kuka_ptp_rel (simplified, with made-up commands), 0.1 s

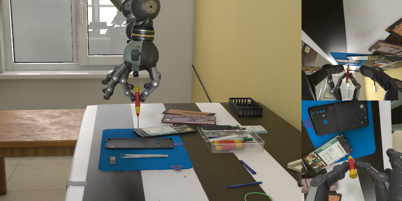R joints 97 -11 -121 101 -56 5 28, 339 89 802, -9 -1 -100, -99 14 9, 5, tips 0 -12 144, 23 78 145, 0 11 146, -23 78 145. L joints 76 80 -120 112 -29 24 -63, 348 263 786, 0 -71 -70, 100 0 0, 29, tips 0 25 129, 23 -102 129, 0 -22 131, -23 -103 129. Torso joints 727. Base. Camera 307 -1061 1051, 6 97 -22, 100 -6 0

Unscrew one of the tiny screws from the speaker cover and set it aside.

R: GRIP(0.0)
L: GRIP(29.2)
